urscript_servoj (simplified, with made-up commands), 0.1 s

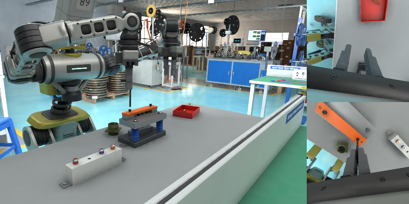R joints 112 13 -87 77 -71 102 -167, 453 -23 1006, 0 -1 -100, 80 -60 1, 5. L joints 133 64 -106 105 -66 107 -48, 375 310 1021, 0 0 -100, 100 -1 0, 30. Torso joints 285. Base. Camera 1032 -566 1143, -63 74 -24, 75 66 2
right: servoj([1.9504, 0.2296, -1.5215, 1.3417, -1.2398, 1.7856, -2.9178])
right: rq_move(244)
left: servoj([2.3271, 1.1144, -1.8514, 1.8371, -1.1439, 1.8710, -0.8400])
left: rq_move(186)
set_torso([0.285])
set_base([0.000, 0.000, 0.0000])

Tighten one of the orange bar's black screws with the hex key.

right: servoj([1.9400, 0.2375, -1.5249, 1.3583, -1.2470, 1.7754, -2.9125])
right: rq_move(255)
set_base([0.000, 0.000, 0.0003])
